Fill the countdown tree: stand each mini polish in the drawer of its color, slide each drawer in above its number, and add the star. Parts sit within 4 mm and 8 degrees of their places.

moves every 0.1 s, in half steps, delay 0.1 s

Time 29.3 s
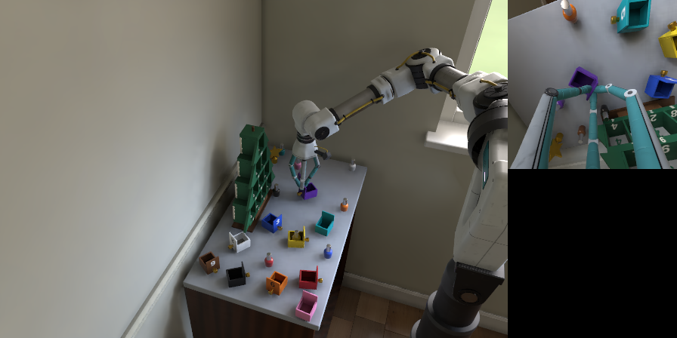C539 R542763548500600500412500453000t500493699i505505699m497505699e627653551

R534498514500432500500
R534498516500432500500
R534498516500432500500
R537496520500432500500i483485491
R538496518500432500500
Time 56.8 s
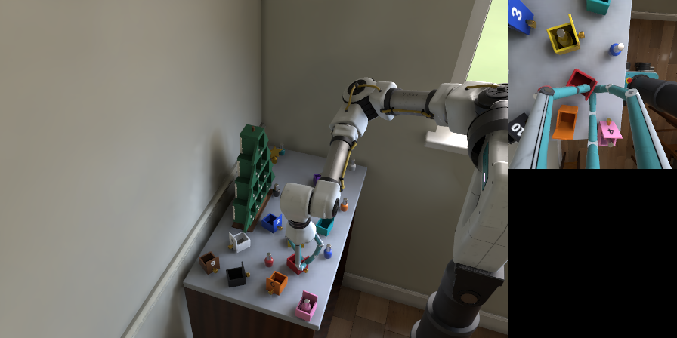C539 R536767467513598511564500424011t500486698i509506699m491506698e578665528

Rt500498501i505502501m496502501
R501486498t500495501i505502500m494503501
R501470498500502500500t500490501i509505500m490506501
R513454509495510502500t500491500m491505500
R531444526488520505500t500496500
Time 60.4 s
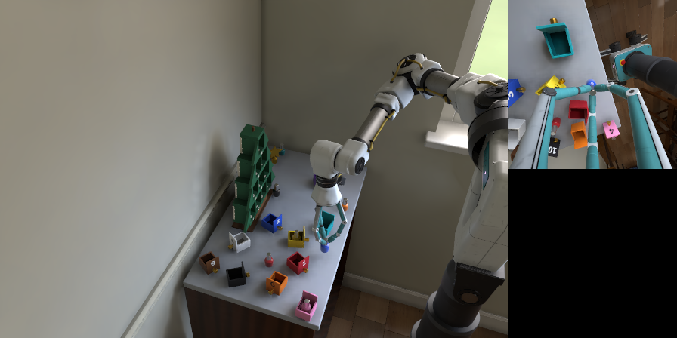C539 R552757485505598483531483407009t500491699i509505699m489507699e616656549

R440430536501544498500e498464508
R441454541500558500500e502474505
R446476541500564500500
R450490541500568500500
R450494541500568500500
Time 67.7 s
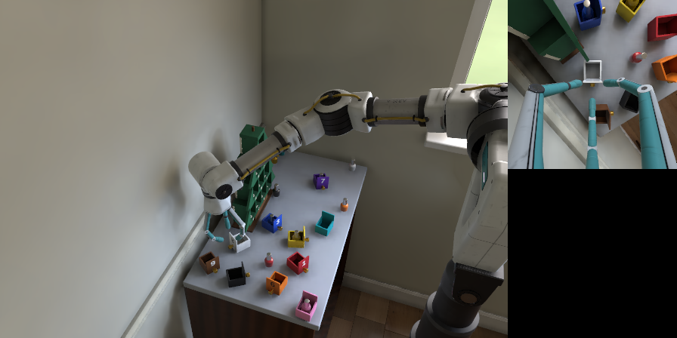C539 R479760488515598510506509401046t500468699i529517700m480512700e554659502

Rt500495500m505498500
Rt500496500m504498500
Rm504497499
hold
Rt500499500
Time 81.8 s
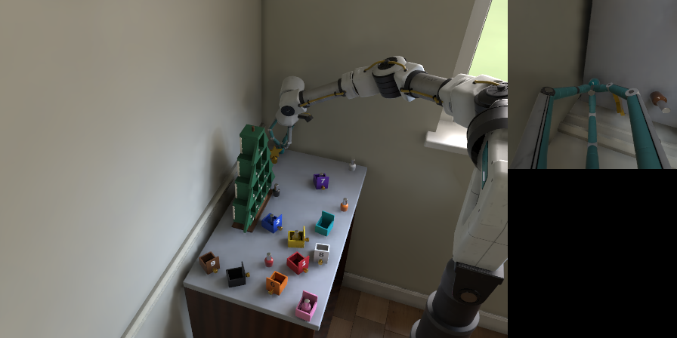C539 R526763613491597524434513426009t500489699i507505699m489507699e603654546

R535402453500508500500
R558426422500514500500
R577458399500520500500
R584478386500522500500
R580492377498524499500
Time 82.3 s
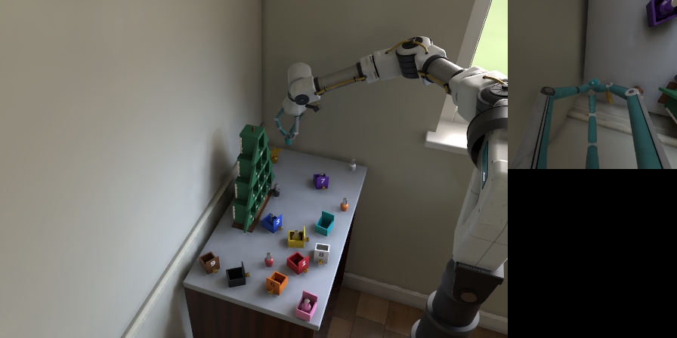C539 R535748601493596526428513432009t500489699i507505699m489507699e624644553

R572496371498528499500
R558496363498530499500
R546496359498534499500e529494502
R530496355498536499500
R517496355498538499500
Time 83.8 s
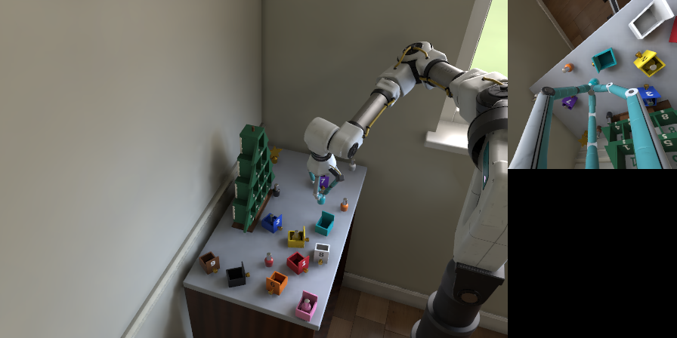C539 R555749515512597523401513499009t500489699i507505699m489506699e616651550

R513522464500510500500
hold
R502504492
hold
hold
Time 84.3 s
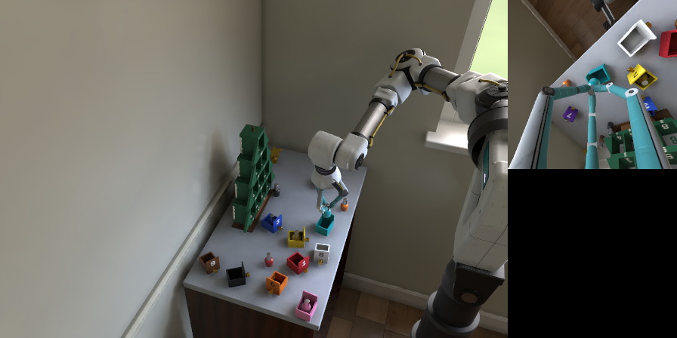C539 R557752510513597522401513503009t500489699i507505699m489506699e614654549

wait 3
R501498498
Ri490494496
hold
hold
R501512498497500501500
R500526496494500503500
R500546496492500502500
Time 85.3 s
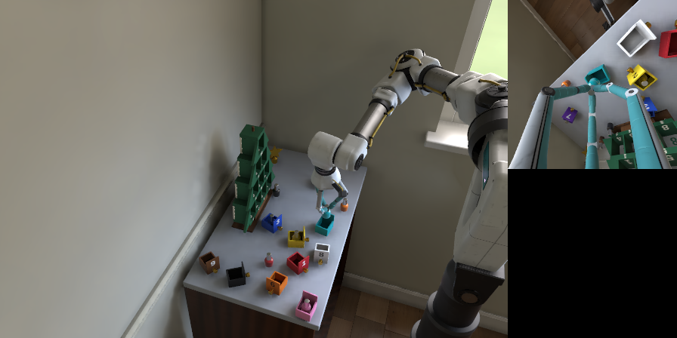C539 R557754510513597521401512503009t500489699i507505699m489506699e615654549

R500556496494500503500
R502554496e504514497
R502546496
R502534496499500502500
R500526496
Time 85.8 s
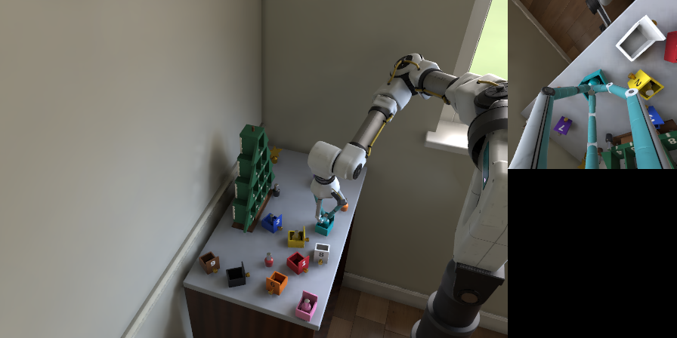C539 R557765510512598518401511503009t500489699i507505699m489506699e615658548

R501516498
hold
Rm512491494
hold
hold
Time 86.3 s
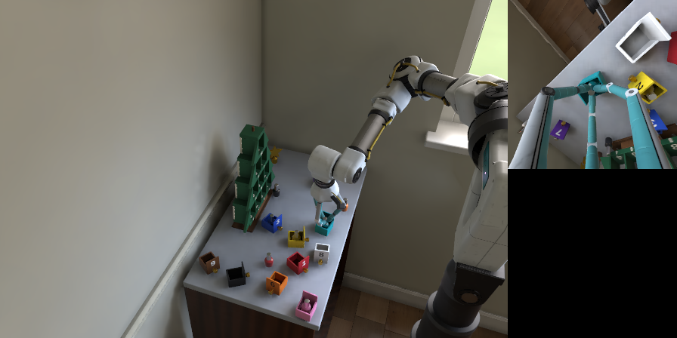C539 R556767510511598518401511503009t500489699i507505699m489506699e614659548

R501498498500498500500t500504499i495497499m506496498
R501498498500496500500t500501500i500500501m500500501
Rt500499500i501500500m499501500
Rt500498500i501501500m499501500
Ri502501499m499501499
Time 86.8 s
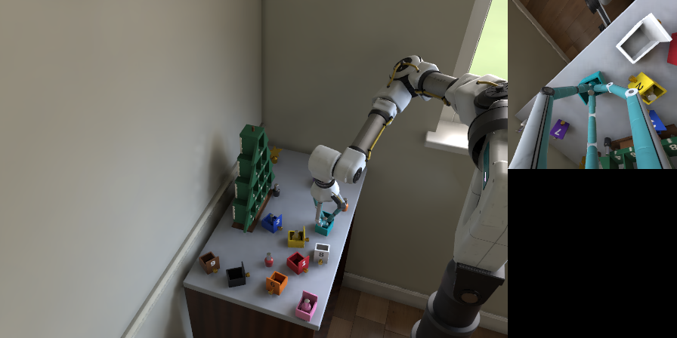C539 R556767510511598518401511501013t500487699i509505700m487507699e615659548

Rt500498500m498501500
Ri502501500
Rt500498500i504502500m499500500
R502486496t500495500i507504500m497502500
R502466496t500489500i511506500m492505500
R510446510499506502500i509505500m492505500
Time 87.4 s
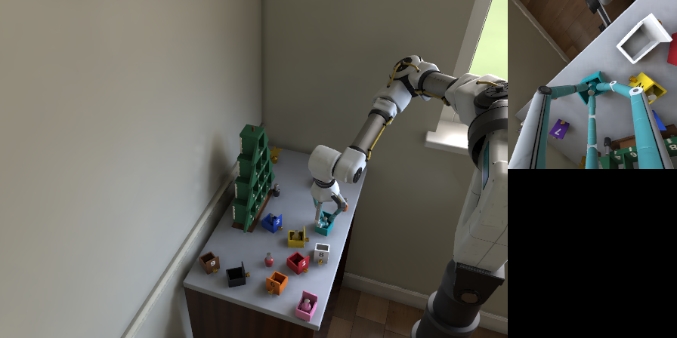C539 R557765510511598518401511501028t500479699i518510699m482510699e615658548

R529434531496520507500t500494500
R552438560491536513500
R573458585486552517500
R584478597483560518500
R586494601482562517500
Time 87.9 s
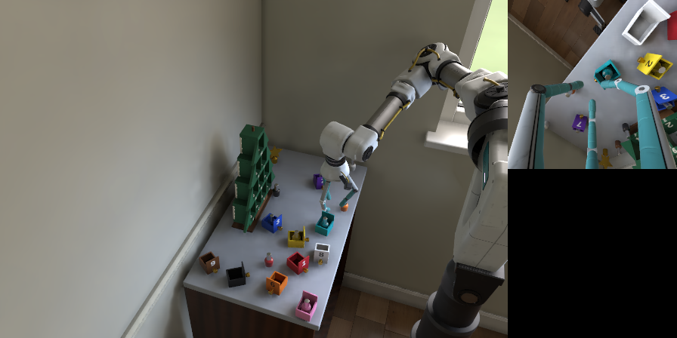C539 R566756521506599509403504526040t500473699i523513699m477513699e638648553

R573506587485554515500
R554520563488540509500
R532524538493524505500
R517516516496512503500
hold
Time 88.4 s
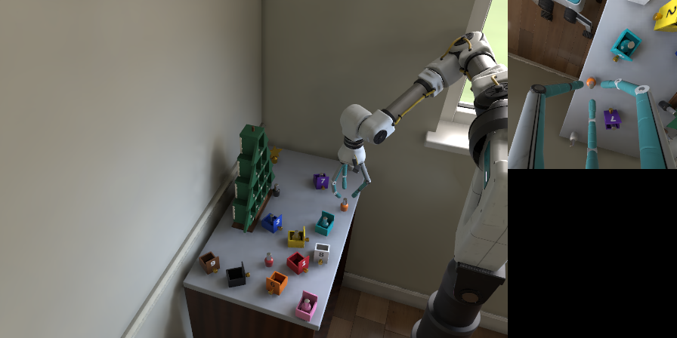C539 R576759534500600500414501550040t500473699i523513699m477513699e655642551

R503500499
hold
hold
R502522496t500502500i498499500m502499500
R502542496t500504500i496498500m503498500
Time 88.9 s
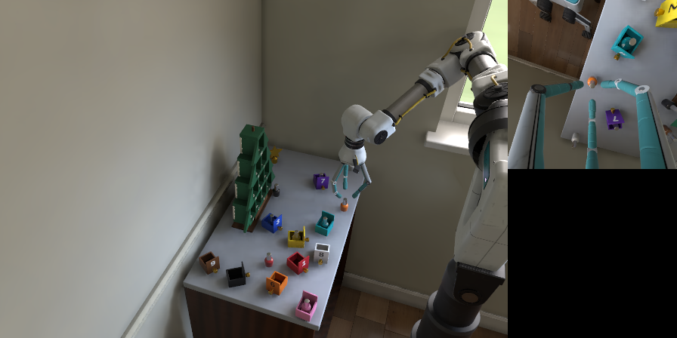C539 R577760534500600500414500551040t500474699i522513699m477513699e655642551

R502548496t500504500m503498500
R501538498t500504500i496498500m503498500
R501522498t500504500i497498500m503498500
R502510496t500504500i497498500m503498500
Rt500504500i497498500m503498500
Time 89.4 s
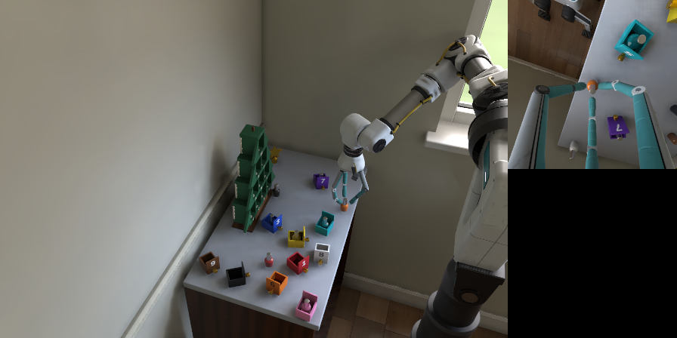C539 R577768534500600500414500551026t500481699i517510699m482510699e652645551

Rt500504500i497498500m503498500
Rt500504500i497498500m503498500
Rt500504500i497498500m503499500
Rt500504500i497498500m503499500
Rt500504500i497498500m503499500
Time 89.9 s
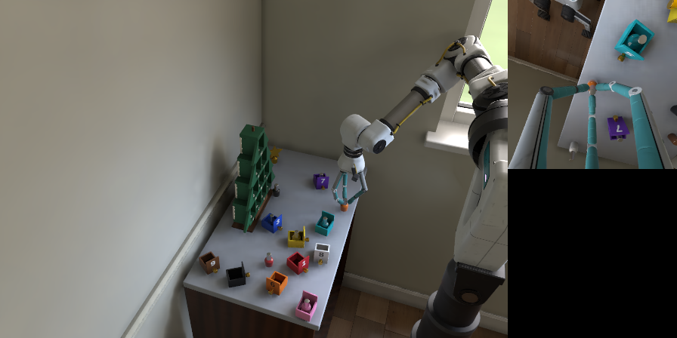C539 R577768534500600500414500551014t500487699i512507699m487507699e652645552

Rt500504500i497498500m503498500
Rt500499500i496498500m503498500
Rt500501500i499499500m501500500
Rt500506498i494496497m505497498
Rt500511496i489494495m510494495
Ri488493495m511493495
hold
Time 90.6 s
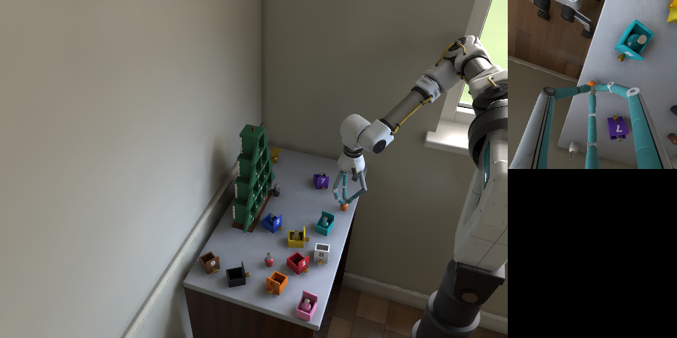C539 R577768534500600500414500551009t500491699i509506699m489506699e652645552

hold
R493480501t500508498
R485460503
R471430507
R461410504501502498500
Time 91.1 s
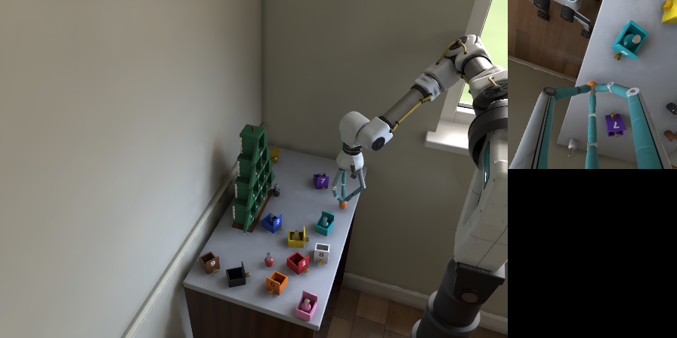C539 R575763535500600500414500551009t500490699i509505699m489506699e652644552

R444406486500506500500e477482506
R433418455500510500500
R427444424500514500500
R426470401501518498500
R428486389501520498500
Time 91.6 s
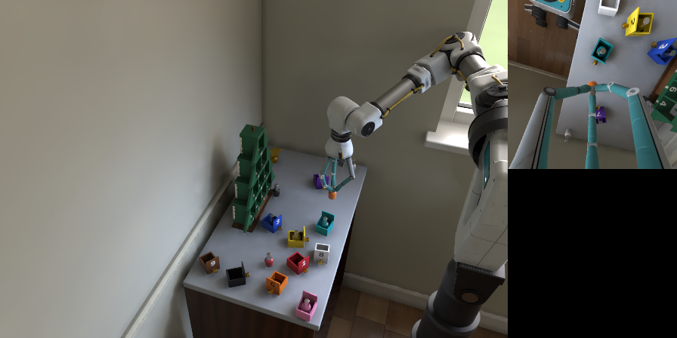C539 R560748524500600500419500558009t500490699i509505699m489506699e643644553

R427494383500522500500
R428496381500522500500
R428496381500522500500e392534485
R429496382500520500500e389530479
R429496382499520502500e388528471
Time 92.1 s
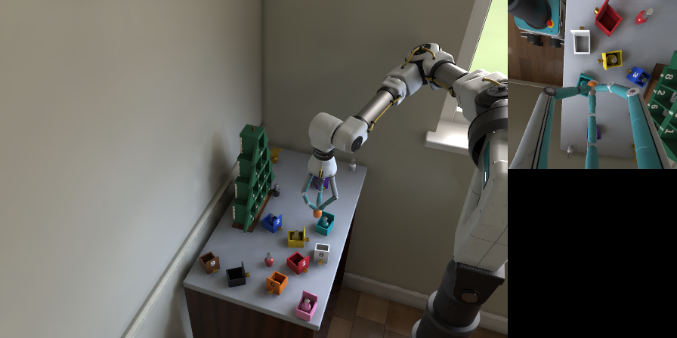C539 R546748503501600500428501569009t500490699i509505699m489506699e619652551

R429496382499520502500
R429496382499522502500
R429496382500522500500
R428498381500522500500
R428498381499520502500e390528434
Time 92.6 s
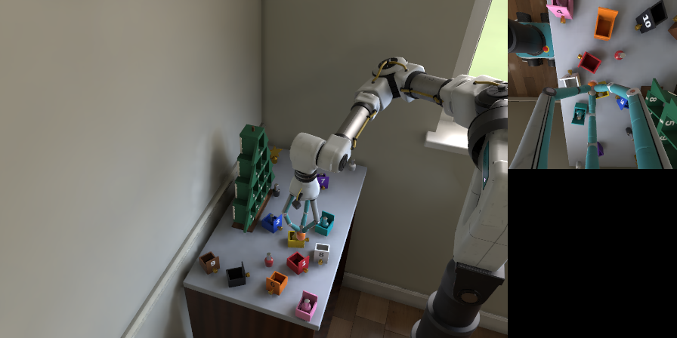C539 R531748479501600500439501579009t500490699i509505699m489506699e595659541

R429498382499520502500
R432500386499520502500
R437506393499520502500
R453518418500514500500
R470526445500510500500
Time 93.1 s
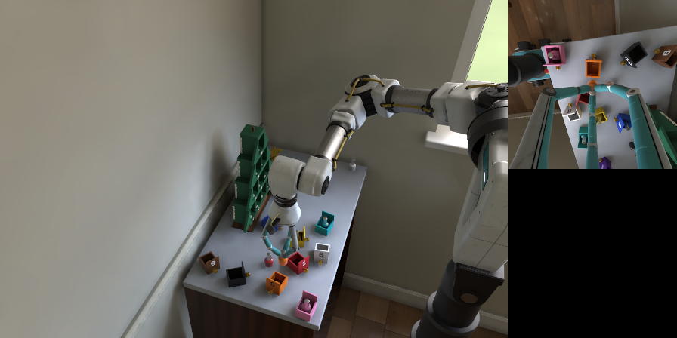C539 R517749457500600499450501587009t500490699i509505699m489506699e576665527

R486522472
hold
hold
R499498497501500503500
R501498498
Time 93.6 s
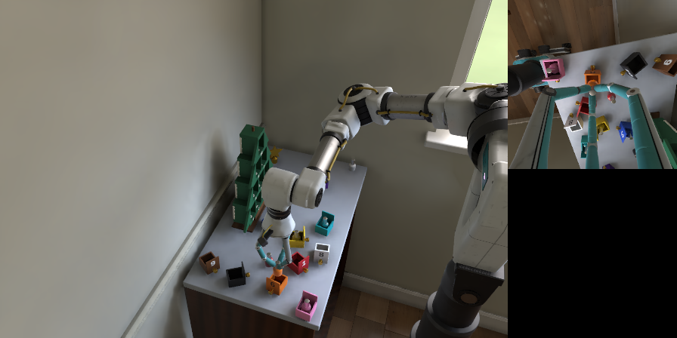C539 R515752454500600499452501588009t500490699i509505699m489506699e574667524

hold
R502498496500500500500
hold
R502500496
R500512496501500498500
R500528496e497506494
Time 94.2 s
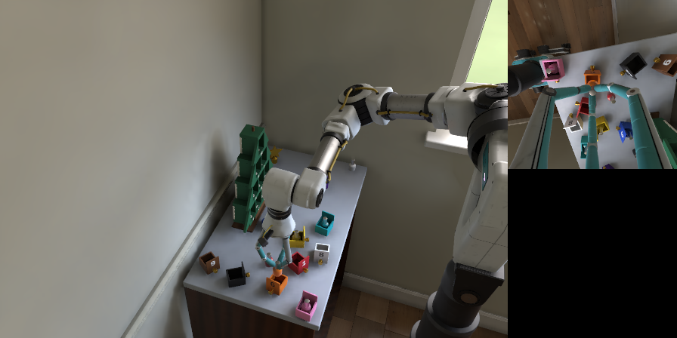C539 R515753454500600499452501588009t500490699i509505699m489506699e574667523

R500546496
R499556497501500498500
R502556496
R501546498
R502536496
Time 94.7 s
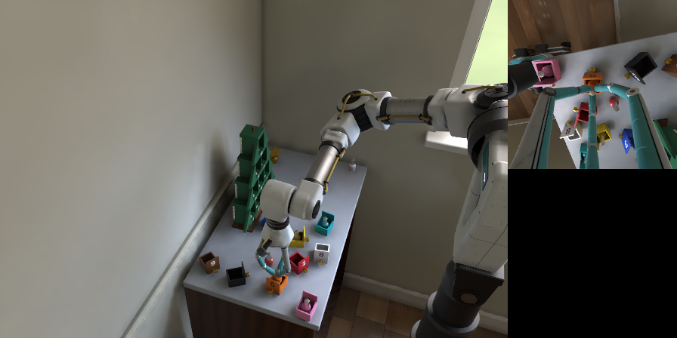C539 R515763454502600500452501588009t500490699i509505699m489506699e574671521

R501526498
R501516498
hold
hold
hold
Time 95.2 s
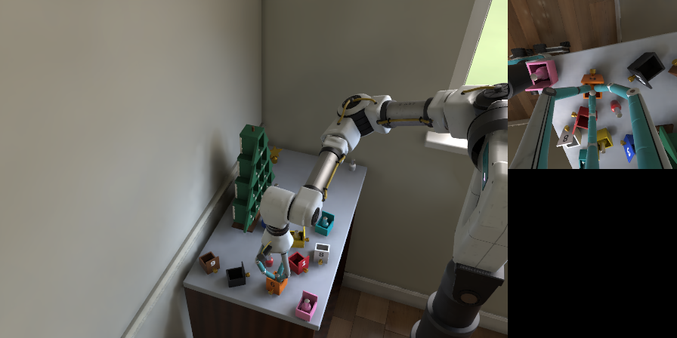C539 R515767454501600500452501588009t500490699i509505699m489506699e574673520

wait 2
R501498498500498500500t500504498i495497498m506497498
R501498498500496500500t500499500i500500501m500500501
Ri501500500m499500500
Rt500499500i501501500m499501500
Rt500498500i502501499m498501499
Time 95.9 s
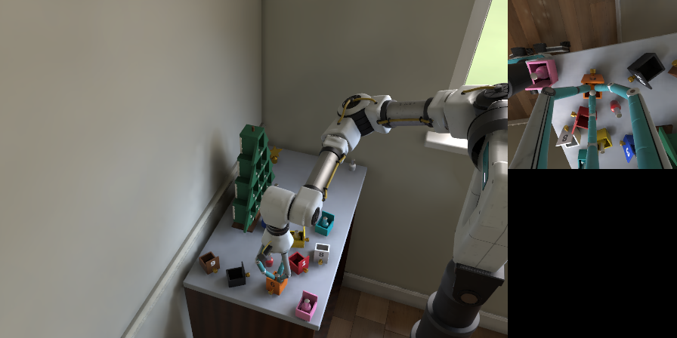C539 R515767454501600500450501587014t500488699i511507699m487507699e574673520

Rt500497500i502501500m498501500
Rt500496500i502501500m498501500
Rt500497500i502501500
R502488496t500494500i505503500m496503500
R502470496t500489500i510505500m491505500
R507454508500494500500i509505500
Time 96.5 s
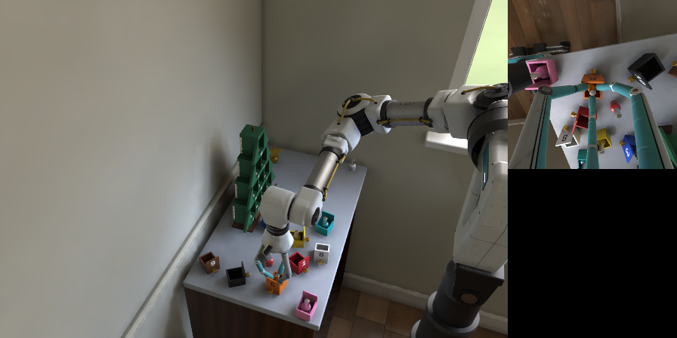C539 R515765454501600500451501587029t500479699i518510699m481511699e574673520

R519446528500484500500
R528458545501476503500e531462548
R532480549501474503500
R527496539500478500500
R515502522500486500500
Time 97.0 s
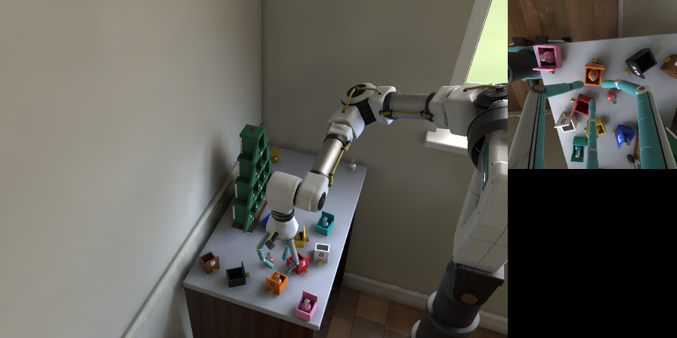C539 R520759461500600500439500579041t500474699i523513699m477513699e579667528

hold
R503500499
hold
hold
hold
R495486504500492500500
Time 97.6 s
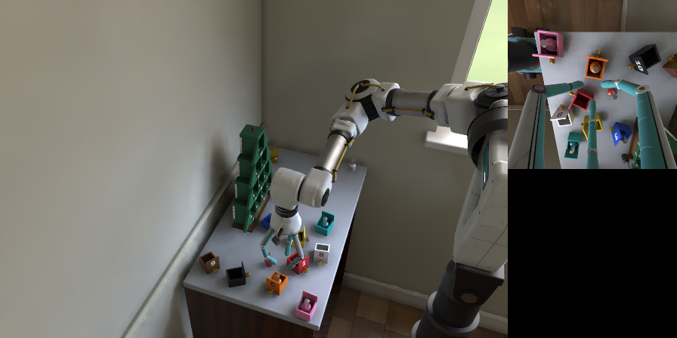C539 R521759463500600500437500577041t500474699i523513699m477513699e580667529

R489474512500482500500
R474470527500464500500
R463478539500448500500
R456490547500438500500
R456500549500436500500
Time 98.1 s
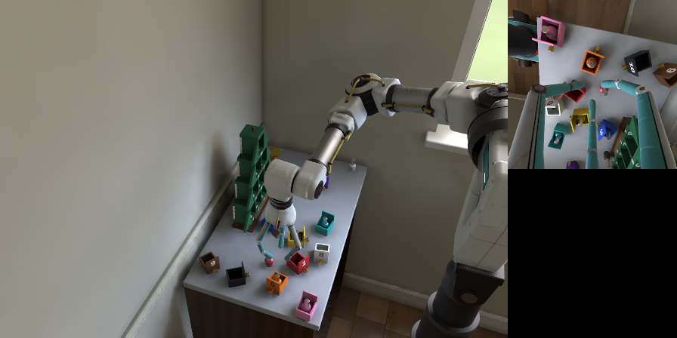C539 R515756469500600500419500559041t500474699i523513699m477513699e579662531

R465514540502448501500
R474524527502462501500e493494496
R486522513502478501500
hold
hold
